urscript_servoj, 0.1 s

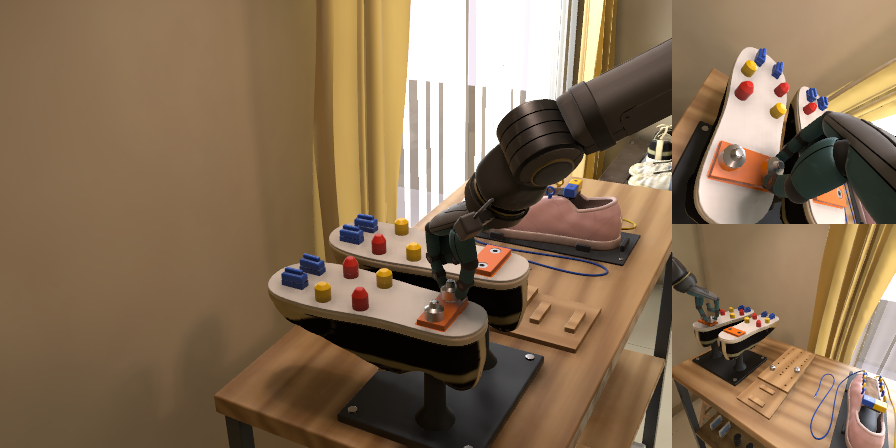R joints -68 19 -40 105 -27 43 75, 480 184 182, -1 1 -100, 90 -43 -1, 7, tips 12 26 104, 13 54 105, 6 38 53. Torso joints 583. Base. Camera 169 876 612, 50 -76 -42, -85 -53 -6
servoj([-1.1895, 0.3289, -0.6923, 1.8307, -0.4697, 0.7451, 1.3026])
rq_move(232)
set_thumb([0.012, 0.026, 0.104])
set_index([0.013, 0.054, 0.105])
set_middle([0.006, 0.038, 0.053])
set_torso([0.583])
set_base([0.000, 0.000, 0.0000])

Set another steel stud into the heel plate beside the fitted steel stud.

servoj([-1.1726, 0.5954, -0.7256, 1.5142, -0.2821, 1.1970, 1.7105])
rq_move(255)
set_thumb([0.015, 0.043, 0.099])
set_index([0.016, 0.036, 0.099])
